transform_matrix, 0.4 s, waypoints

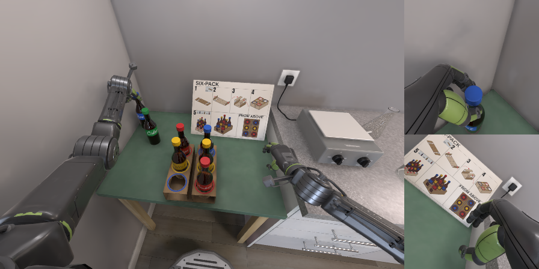R 487 -218 133, 47 6 -88, 87 11 47, 44, tips 15 17 124, 24 76 125, 6 76 125, -10 40 66, -22 39 60. L 762 428 203, 54 -21 -82, -35 -94 1, 22, tips 15 -27 124, 24 -62 125, 6 -65 125, -10 -41 66, -22 -39 59. Base. Head 6 45. Camera 105 9 626, 70 7 -71, 11 -99 0
right matrix: -0.123 0.875 0.468 0.487 0.992 0.107 0.060 -0.218 0.002 0.472 -0.882 0.133; gripper: 0.044; thumb: 0.015 0.017 0.124; index: 0.024 0.076 0.125; middle: 0.006 0.076 0.125; ring: -0.010 0.040 0.066; little: -0.022 0.039 0.060
left matrix: 0.765 -0.354 0.538 0.762 -0.285 -0.935 -0.210 0.428 0.577 0.007 -0.816 0.203; gripper: 0.022; thumb: 0.015 -0.027 0.124; index: 0.024 -0.062 0.125; middle: 0.006 -0.065 0.125; ring: -0.010 -0.041 0.066; little: -0.022 -0.039 0.059
base: 0.000 0.000 0.000
head: 0.106 0.784

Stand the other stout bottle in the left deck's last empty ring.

right matrix: -0.136 0.874 0.467 0.487 0.991 0.120 0.065 -0.218 0.001 0.472 -0.882 0.133; gripper: 0.043; little: -0.021 0.039 0.060
left matrix: 0.764 -0.357 0.537 0.761 -0.287 -0.934 -0.212 0.428 0.577 0.008 -0.816 0.203; gripper: 0.004; thumb: 0.016 -0.041 0.121; index: 0.022 -0.055 0.123; middle: 0.006 -0.057 0.122; ring: -0.010 -0.041 0.063; little: -0.021 -0.040 0.057
